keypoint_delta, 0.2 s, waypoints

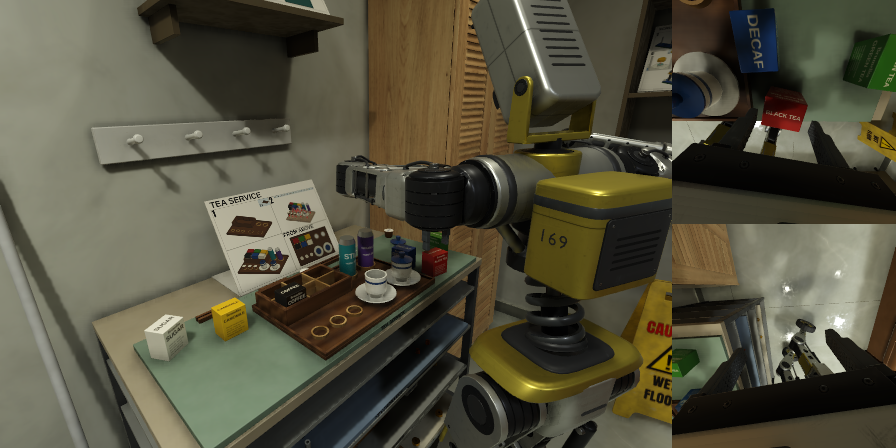R 638 304 962, 0 100 0, 81 0 -58, 110. L 288 387 959, 0 100 0, 85 0 53, 72. Base. Camera 501, -1 31 95, 100 4 0

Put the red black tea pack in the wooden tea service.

R500500500500500500500500500 L499524500500500500500500499 B500500500
